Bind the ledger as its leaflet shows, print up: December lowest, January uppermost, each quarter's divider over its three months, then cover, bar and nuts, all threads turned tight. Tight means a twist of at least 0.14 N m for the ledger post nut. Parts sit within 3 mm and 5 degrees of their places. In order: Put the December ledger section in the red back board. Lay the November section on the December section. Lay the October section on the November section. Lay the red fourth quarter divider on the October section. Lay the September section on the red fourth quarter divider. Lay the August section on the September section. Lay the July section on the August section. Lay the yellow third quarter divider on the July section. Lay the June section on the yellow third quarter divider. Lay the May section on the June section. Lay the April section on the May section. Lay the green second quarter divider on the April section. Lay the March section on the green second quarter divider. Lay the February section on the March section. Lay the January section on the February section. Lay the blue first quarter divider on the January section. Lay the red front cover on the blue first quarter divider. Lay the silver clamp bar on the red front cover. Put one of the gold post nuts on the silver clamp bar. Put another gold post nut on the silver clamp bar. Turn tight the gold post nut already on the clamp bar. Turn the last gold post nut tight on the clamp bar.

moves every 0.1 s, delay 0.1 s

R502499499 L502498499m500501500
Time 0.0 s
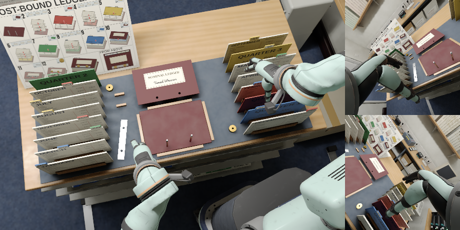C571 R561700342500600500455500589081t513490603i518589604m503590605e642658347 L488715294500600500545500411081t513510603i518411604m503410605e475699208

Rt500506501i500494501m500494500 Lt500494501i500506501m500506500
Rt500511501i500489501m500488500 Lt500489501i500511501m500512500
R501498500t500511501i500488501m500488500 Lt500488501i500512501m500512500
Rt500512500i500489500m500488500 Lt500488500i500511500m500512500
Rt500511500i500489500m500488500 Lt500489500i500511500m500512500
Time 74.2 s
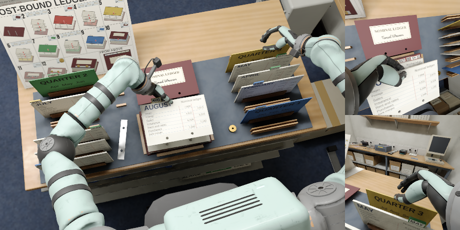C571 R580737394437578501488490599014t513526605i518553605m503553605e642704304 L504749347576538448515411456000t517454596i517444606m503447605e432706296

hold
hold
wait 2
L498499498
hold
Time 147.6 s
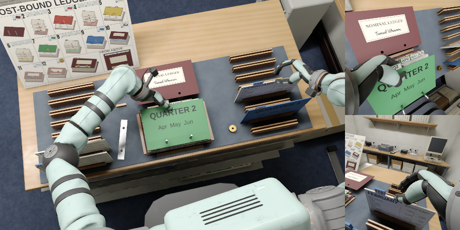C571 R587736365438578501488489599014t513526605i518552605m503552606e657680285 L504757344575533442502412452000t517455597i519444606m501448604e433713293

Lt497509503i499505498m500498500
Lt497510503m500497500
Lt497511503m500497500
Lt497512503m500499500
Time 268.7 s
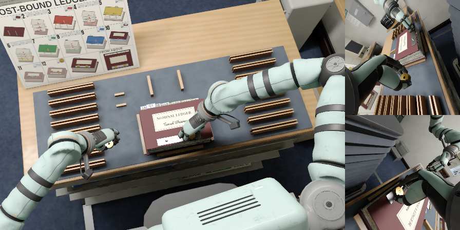C571 R520756323500600500412500452017t512524604i520554605m505553605e600672336 L457749313500600500426500433017t513476604i520448605m505446605e400711238

hold
Rt503509498i499495499m500497499
Rt501503500i500498500m500499500
Rt499500500i500501500m500501500
Rt500499500i500501500m500501500
Rt500499500i500502500m500502500
Rt501498500i500503500m500502500
Rt501495500i500506500m500505500
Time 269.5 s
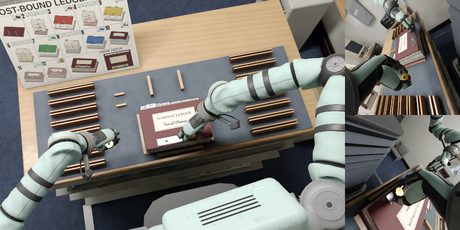C571 R520755323500600500412500452021t511521605i520555606m505555605e600672336 L457749313500600500426500433017t513476604i520448605m505446605e400711238

R501499499m500505500
Rt501498500
hold
hold
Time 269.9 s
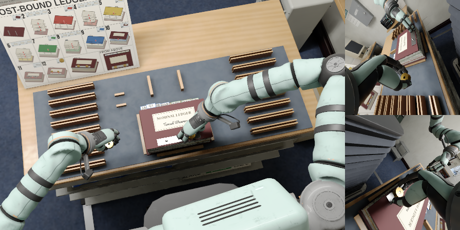C571 R520756323500600500412500452031t513517605i520561606m505561605e600672336 L457749313500600500426500433017t513476604i520448605m505446605e400711238

R501497499
R501497499500496500500e500501500
R501498499500477500500e495514502
R501498499500456500500
R501499499500448500500
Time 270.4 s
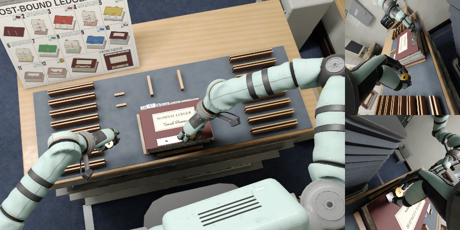C571 R520755323500600500421500439031t513518605i520561606m505561605e599674336 L457749313500600500426500433017t513476604i520448605m505446605e400711238

R500498499500446500500e461512505
R500499498500445500500
R500498498500446500500
R500498499501446499500e454499498
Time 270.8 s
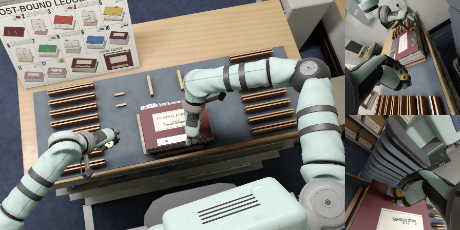C571 R521755323499600499491499400031t513518605i520561606m505561605e585681338 L457749314500600500426500433017t513476604i520448605m505446605e400711238

R500499499501446499500
R501499499501446499500
R502499499501446500500
R501498500501446500500e476496495
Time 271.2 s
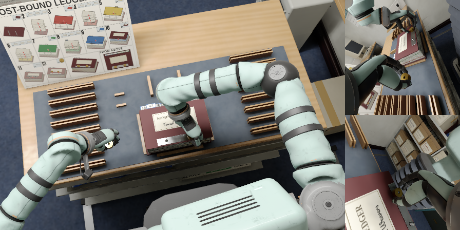C571 R520755323500600499568499426031t513518605i520561606m505561605e568681336 L457749313500600500426500433017t513476604i520448605m505446605e400711238

R501499499501445500500
R501499499501445500500 Lt502489497i500503500m500507497
R501498499502446500500
R502499499501446500500
